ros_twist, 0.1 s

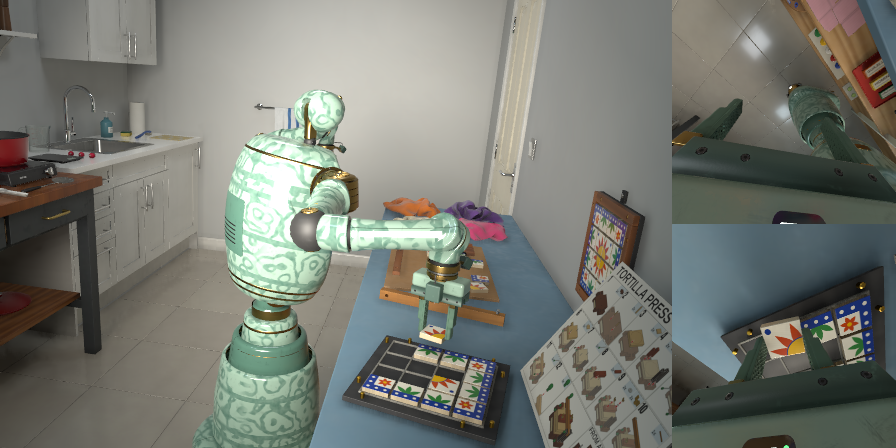R 118 -685 69, 1 0 -100, 52 -86 1, 49. L 320 340 166, 0 0 -100, 0 -100 0, 110. Base. Camera -559 -1510 569, 44 86 -26, 90 -44 7

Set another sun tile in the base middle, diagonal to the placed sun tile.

right_twist: {linear: {x: -0.131, y: -0.105, z: -0.033}, angular: {x: -0.02, y: -0.04, z: 0.35}}
right_gripper: {position: 0.039}
left_twist: {linear: {x: -0.003, y: -0.002, z: 0.002}, angular: {x: 0.00, y: 0.00, z: 0.00}}
left_gripper: {position: 0.110}
cmd_vel: {linear: {x: 0.000, y: 0.000}, angular: {z: 0.00}}
